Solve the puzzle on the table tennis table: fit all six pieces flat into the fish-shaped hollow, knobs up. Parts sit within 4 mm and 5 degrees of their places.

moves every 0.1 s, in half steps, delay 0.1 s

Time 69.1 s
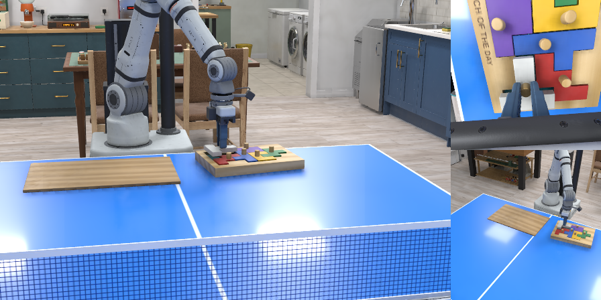C514 R500623737500600500530500405014e448505786

R501506496499500502500
R500508497
R500510500
R499510502
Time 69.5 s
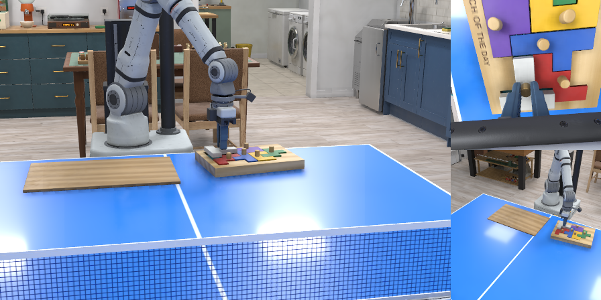C514 R500624736499600500530500405014e449506785

R499510502
R500512500
R500512500
R500510500
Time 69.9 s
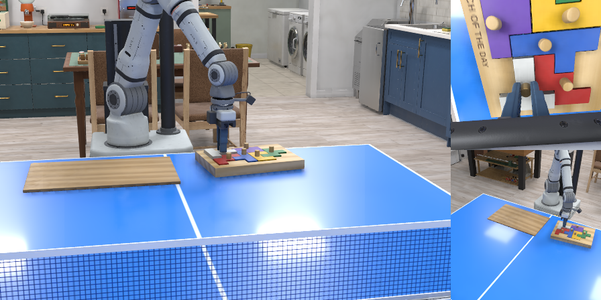C514 R500627736499600500530500405014e450506784

R500506500
hold
hold
R500502500500500500515
R500502500500500500513
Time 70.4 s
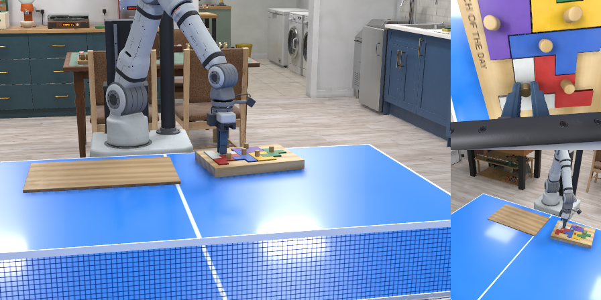C514 R500628736499600500530500405014e450507784

hold
hold
hold
hold
R500494500
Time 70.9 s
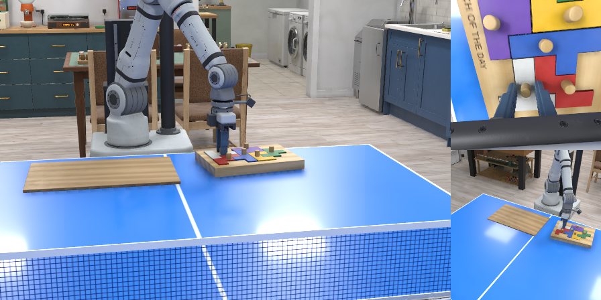C514 R500628736499600500530500405027e450507784

R500482500
R499460502500500500540
R496434505500500500540
R486416514500500500540
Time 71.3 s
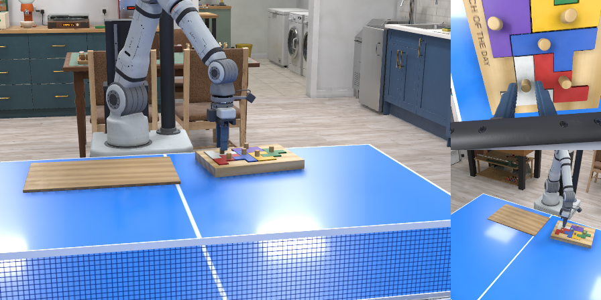C514 R500623736499600500530500405027e449506785

R474406525500500500540
R462414536500500500534
R457430540
R458450538
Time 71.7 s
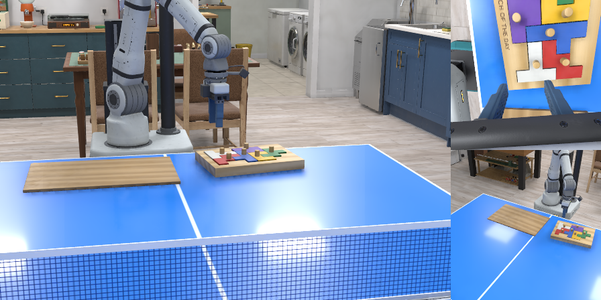C514 R494605742500600499530499405059e437501796

R466464532
R475478524
R486488514
R495496506
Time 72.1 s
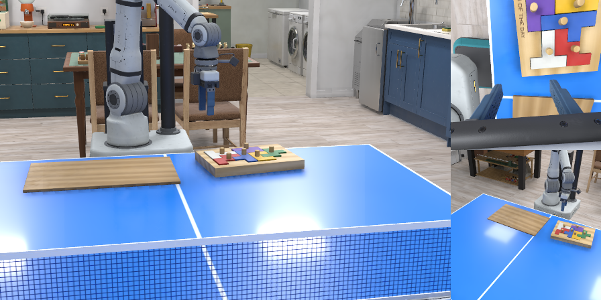C514 R488599748500600499530500405070e428499805

R499498502
hold
hold
hold
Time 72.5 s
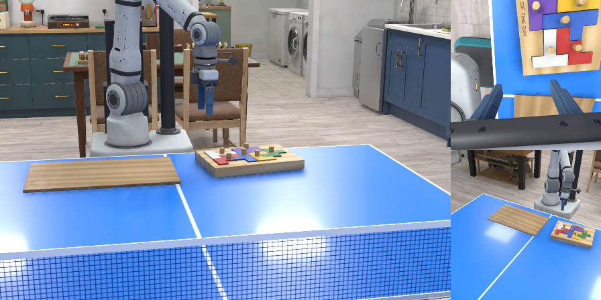C514 R487598748499600500530500405070e427498806

hold
hold
hold
hold
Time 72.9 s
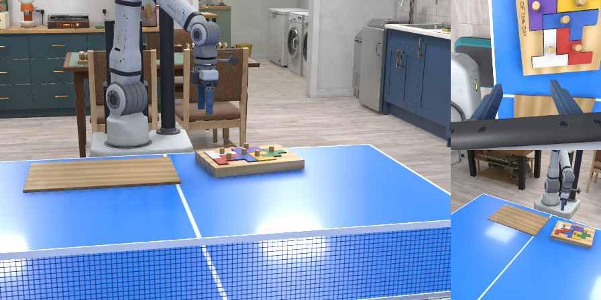C514 R487598748499600500530500405070e427498806

done
